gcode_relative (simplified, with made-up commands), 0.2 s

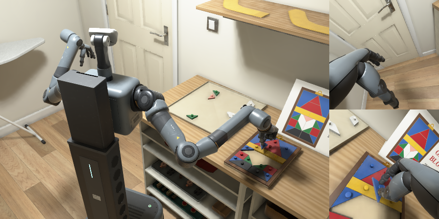R 277 -712 78, 0 1 -100, 91 -41 0, 1, tips 16 33 123, 24 57 125, 6 44 70, -13 41 62. L 450 426 228, 0 0 -100, -100 0 0, 96, tips 17 13 122, 29 -106 123, 6 -107 125, -18 -107 121. Base. Camera -999 -796 1105, 74 36 -57, 42 -91 -3

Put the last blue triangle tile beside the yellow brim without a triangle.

T1 G91 G1 X-31.9 Y-37.6 Z-1.2 A-0.2 B0.2 C2.0 S0.0
